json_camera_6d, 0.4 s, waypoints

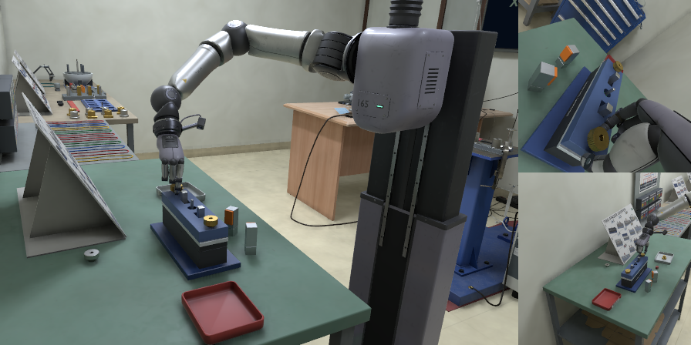R -188 31 943, -6 94 33, 28 33 -90, 19, tips 13 17 104, 13 62 105, 5 36 62, -8 34 56. Base. Camera 436, 5 -95 -31
{"arm": {"position": [-0.188, 0.031, 0.943], "rotation": [0.959, -0.034, 0.283, 0.278, 0.330, -0.902], "gripper": 0.019, "thumb": [0.013, 0.017, 0.104], "index": [0.013, 0.062, 0.105], "middle": [0.005, 0.036, 0.062], "ring": [-0.008, 0.034, 0.056]}, "base": [0.000, 0.000, 0.000]}

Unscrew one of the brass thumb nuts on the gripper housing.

{"arm": {"position": [-0.186, 0.030, 0.940], "rotation": [0.993, 0.015, 0.119, 0.109, 0.308, -0.945], "gripper": 0.019, "thumb": [0.013, 0.017, 0.104], "index": [0.013, 0.061, 0.105], "middle": [0.005, 0.036, 0.061], "ring": [-0.008, 0.034, 0.056]}, "base": [0.000, 0.000, 0.000]}
